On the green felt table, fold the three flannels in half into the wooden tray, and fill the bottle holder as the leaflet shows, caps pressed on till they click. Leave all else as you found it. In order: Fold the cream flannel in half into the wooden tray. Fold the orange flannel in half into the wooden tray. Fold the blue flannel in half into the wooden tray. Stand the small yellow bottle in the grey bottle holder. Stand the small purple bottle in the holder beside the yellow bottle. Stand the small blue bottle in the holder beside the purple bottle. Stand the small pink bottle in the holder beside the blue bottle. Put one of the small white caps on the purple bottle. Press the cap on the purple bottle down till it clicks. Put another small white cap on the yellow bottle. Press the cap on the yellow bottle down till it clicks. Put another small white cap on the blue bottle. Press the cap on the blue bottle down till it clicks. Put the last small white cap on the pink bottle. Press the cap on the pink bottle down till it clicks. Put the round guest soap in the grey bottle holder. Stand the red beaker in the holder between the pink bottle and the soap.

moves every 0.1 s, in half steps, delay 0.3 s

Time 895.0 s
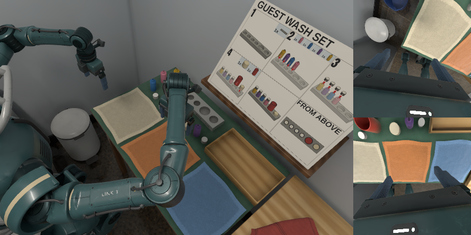C554 R506680373500600500577500436110e498637300 L420687432500600500577500437110e347643443

hold
R499502502500504500500 L502502501500504500500
R494506506500508500497 L502504501500508500497
R490510508500510500500 L503508502500510500500
R490510508500512500500 L505508503500512500500
R489510509500514500500 L505508503500514500500
R487512508500516500496 L505510503500516500496
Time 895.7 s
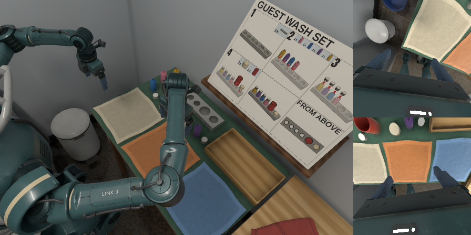C554 R505681374500600500574500433107e498637300 L421688432500600500575500434107e347643443

R486512510500516500500 L505510503500516500500
R486512510500516500497 L505510503500516500497
R485514512500518500500 L507512504500518500500
R484516513500520500497 L507514504500520500497
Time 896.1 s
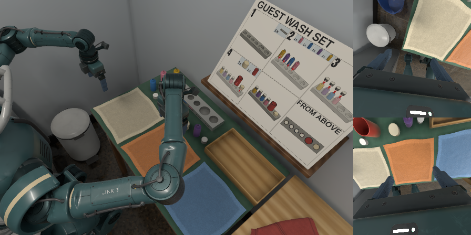C554 R502684376500600500565500424103e498638302 L422690433500600499566500425103e348645443

R483518515500522500500 L507514504500524500500
R480518516500524500496 L508514506500526500496
R477520516500526500500 L510516507500526500500
R477522516500528500496 L508518506500526500496
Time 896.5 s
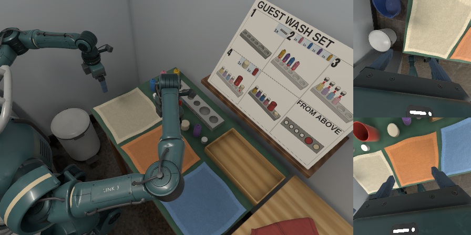C554 R499687379500600500553499415097e498638304 L423693434500600499554500416097e350646444

R478522519500530500500 L508518506500528500500
R475522519502530501495 L510518507501532498495
R475524519502532501500 L511520509501532498500
R474526521500534500496e494498523 L512522508500534500496e508504498
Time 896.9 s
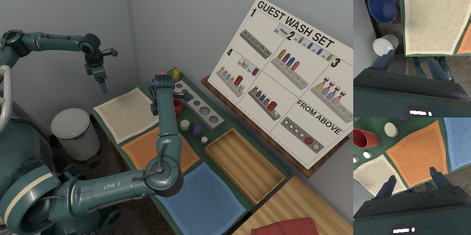C554 R495691382501600499536499407089e498639307 L425696435499600499538500407089e351648443

R472526520500534500500 L512522508500534500500
R471526522500534500495 L512520508500534500495
R471526522500534500500 L510522507500534500500
R473526523500536500496 L512522508500536500496
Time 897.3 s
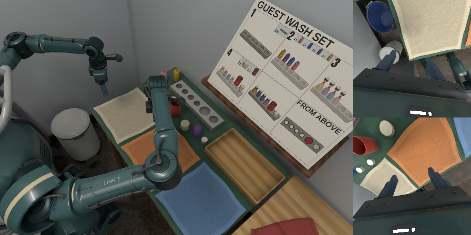C554 R489697387500600500513500401080e497640312 L427701437500600500513500401080e352650443

R473526523500536500500 L512522508500536500500
R474526521502534501496 L510520507500534500496
R473526518502532501500 L509520508500532500500
R472524520500532500496 L510520507501532498496
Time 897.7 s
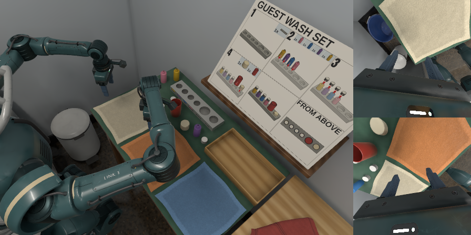C554 R482703392500600500483500402071e495641319 L430706438500600499483499401071e355653443

R475524519500532500500 L510520507501532498500
R478522519500530500497 L510518507500530500497
R479520517500528500500 L510516507500528500500
R479520517500526500497 L508516506500526500497e508502498
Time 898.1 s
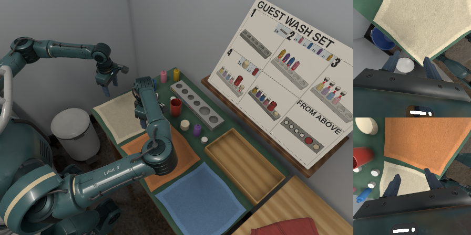C554 R477708396500600500462500408063e494643323 L432710440500600500462500407063e357655443

R480518516500524500500 L508516506500524500500e508500498
R481516514500522500500 L508514506500522500500
R482516512500520500500 L507512504500520500500
R485516512500518500496 L505512503501518498496
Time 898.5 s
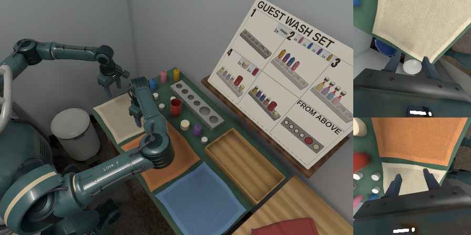C554 R472713400500600500442500419057e492644329 L434714441500600500442500419057e359657442

R486514510500518500500 L505510503501518498500
R488512511502516501500 L505510503500516500500
R489510509502514501500 L505510503500514500500
R489510509500514500497e491496513 L505510503500514500497
